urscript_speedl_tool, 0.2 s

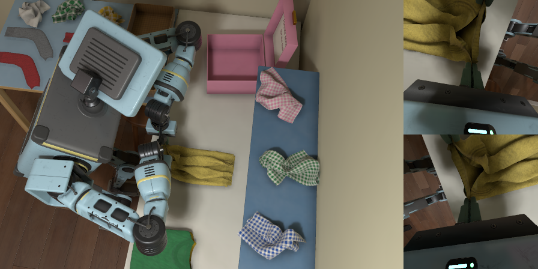R -170 1540 606, 8 99 10, 99 -7 -13, 2. L -158 1541 726, 6 99 -11, -99 8 15, 2. Base. Camera 2399, -1 90 44, 100 1 0

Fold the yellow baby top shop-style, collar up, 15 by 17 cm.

speedl(in_tool([0.010, 0.008, -0.093, 0.04, 0.01, 0.00]), a=5) # right
rq_move(254) # right
speedl(in_tool([0.010, -0.012, -0.092, -0.04, -0.04, 0.00]), a=5) # left
rq_move(255) # left
set_base([0.000, 0.000, 0.00])
